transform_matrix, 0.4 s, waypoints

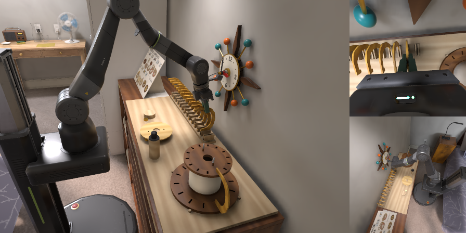R 637 -33 174, 29 0 -96, 0 -100 0, 5. Base. Camera 196 -855 655, 28 82 -49, 95 -31 4
matrix: 0.956 0.000 0.292 0.637 0.001 -1.000 -0.002 -0.033 0.292 0.003 -0.956 0.174; gripper: 0.005
base: 0.000 0.000 0.000

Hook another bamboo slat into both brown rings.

matrix: 0.943 -0.171 0.286 0.627 -0.163 -0.985 -0.052 -0.082 0.290 0.003 -0.957 0.205; gripper: 0.000
